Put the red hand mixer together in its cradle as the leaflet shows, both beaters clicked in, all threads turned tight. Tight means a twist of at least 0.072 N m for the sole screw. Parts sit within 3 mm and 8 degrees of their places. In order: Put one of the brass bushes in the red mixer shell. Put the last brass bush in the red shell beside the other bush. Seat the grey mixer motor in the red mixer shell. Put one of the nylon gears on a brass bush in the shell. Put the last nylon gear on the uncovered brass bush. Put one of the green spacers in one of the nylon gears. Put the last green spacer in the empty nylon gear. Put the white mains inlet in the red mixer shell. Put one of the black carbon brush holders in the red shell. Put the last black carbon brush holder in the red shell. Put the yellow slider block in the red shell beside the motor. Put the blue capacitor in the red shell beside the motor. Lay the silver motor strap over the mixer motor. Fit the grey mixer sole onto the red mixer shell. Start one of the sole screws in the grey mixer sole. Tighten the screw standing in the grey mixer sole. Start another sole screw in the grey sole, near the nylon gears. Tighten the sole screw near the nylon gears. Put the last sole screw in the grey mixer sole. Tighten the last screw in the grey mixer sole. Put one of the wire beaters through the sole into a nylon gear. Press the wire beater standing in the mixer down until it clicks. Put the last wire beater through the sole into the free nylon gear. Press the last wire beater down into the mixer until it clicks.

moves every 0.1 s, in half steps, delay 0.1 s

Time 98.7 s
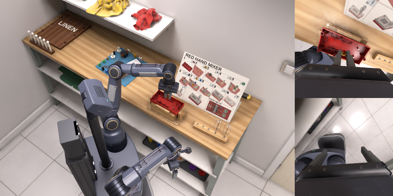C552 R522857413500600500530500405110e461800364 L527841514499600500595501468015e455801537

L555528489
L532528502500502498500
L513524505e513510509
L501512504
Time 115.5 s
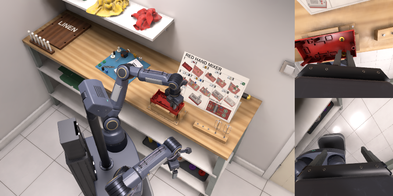C552 R522857413500600500530500405110e462801364 L530848505500600501564501423015e461804539

L498506500
L498508500
L498508500
L498506500
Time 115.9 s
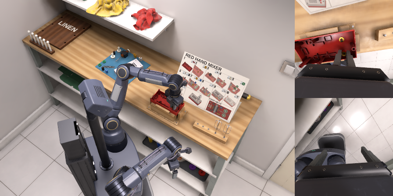C552 R522857413500600500530500405110e462801364 L530849505500600501564501423015e461804539

L498508500
L498508502
L498508502
L498508500
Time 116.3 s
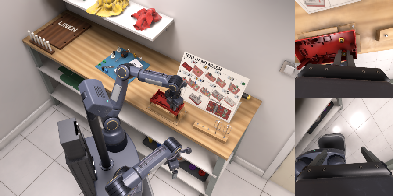C552 R522857413500600500530500405110e462801364 L530851505500600501564501423015e461804539

L498508500
L498506500
hold
hold
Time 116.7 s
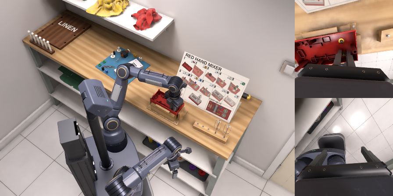C552 R522857413500600500530500405110e462801364 L530853505500600501564501423015e461804540

L498500500500500500510
L498500502500500500506
hold
hold
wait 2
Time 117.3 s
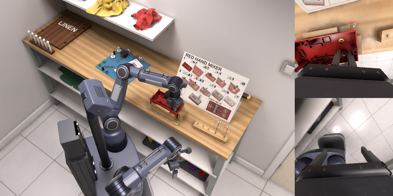C552 R522857413500600500530500405110e462801364 L530853505500600500564501423021e461805540

L498494500
L498480500
L498464500
L492452509500500498500
L483448523
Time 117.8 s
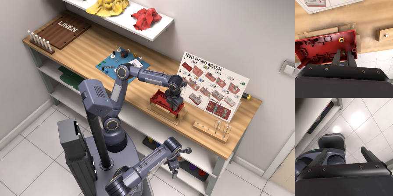C552 R522857413500600500530500405110e462801364 L530848506500600500564500423021e460804538

L463452552503498496500
L445464579503498496500
L434474595505496495500
L431482600506496493512
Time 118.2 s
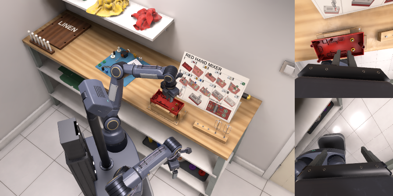C552 R522857413500600500530500405110e462801364 L521839519503600502565500424021e444799539

L430486602506496493500
L430490602507494493525
L430494602507494493500
L430496602507496493527
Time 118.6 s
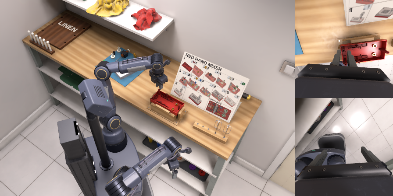C552 R522857413500600500530500405110e462801364 L506836541508599507568500426033e424795529

L430498604510494492500
L430500602510494492500
L430502602510494492500e482492456
L432504605509494494500e493492466
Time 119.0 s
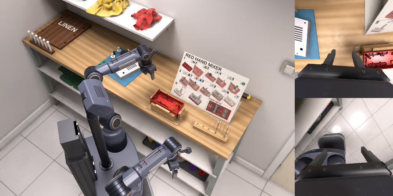C552 R522857413500600500530500405110e462801364 L491836564514598513571499429053e416793518

L433504601509494494500
L432506603510494492500
L432508603510494492500
L432510603510494492500
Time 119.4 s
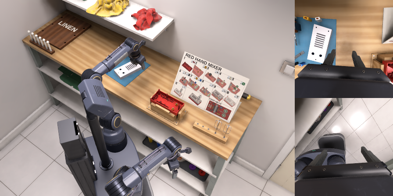C552 R522857413500600500530500405110e462801364 L476838587519596520574500433053e417792516

L433512601509494494500
L431516600509494494500
L430518602509496494500
L433522601509496494500
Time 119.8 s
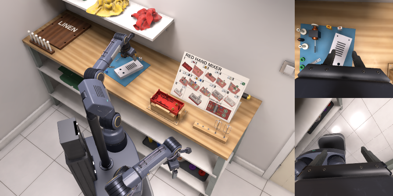C552 R522857414500600500530500405110e462801364 L462841609523593527577500436053e421793522

L433528601507494495500
L436532595507496495500
L445540581507496495500
L457546563
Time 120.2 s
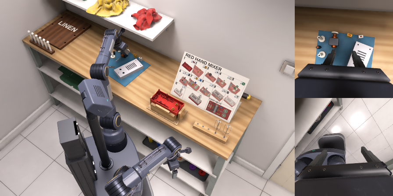C552 R522857414500600500530500405110e462801364 L448847631526591533578500438053e426797535

L474542538504498499500
L489532514
L496516501
hold
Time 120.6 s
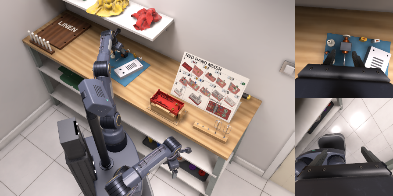C552 R522857414500600500530500405110e462801364 L443856638527590535579500439053e427799539

hold
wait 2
L500498498
L503498496
hold
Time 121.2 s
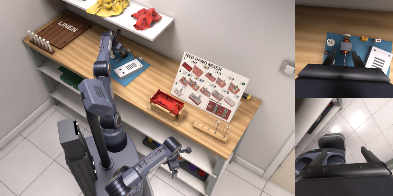C552 R522857414500600500530500405110e462801364 L443856638527590535579500439053e427799539

hold
hold
L504502499495500503500
L508506500491502506500
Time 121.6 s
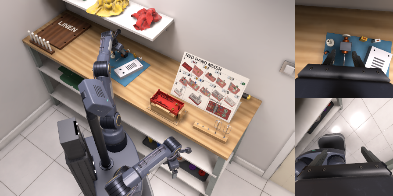C552 R522857414500600500530500405110e462801364 L444856638526591534579500439053e427799540

L508510500488502508500
L506512499488502510500
L504512499488500510500
L502510498488500510500
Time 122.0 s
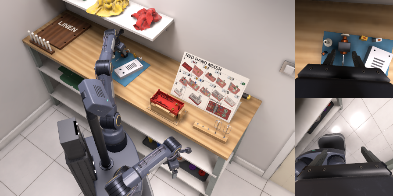C552 R522857414500600500530500405110e462801364 L445859638520595525578500438053e429802545

L500512498485500511500
L500516498483500513500
L500522500478500516500
L498524500476500520500
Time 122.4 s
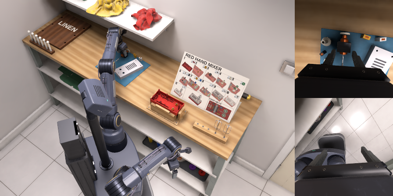C552 R522857414500600500530500405110e462801364 L445863638510599512578500438053e433807553

L498522500478500516500
L498514498485500511500
L498506498493500507500
R498500498
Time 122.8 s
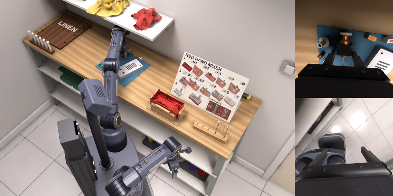C552 R522857414500600500530500405110e462801364 L445867638500600500578500438053e437814560

hold
L500498498500500500460
L500498498500500500460
L498498498500500500460
L498498498500500500460
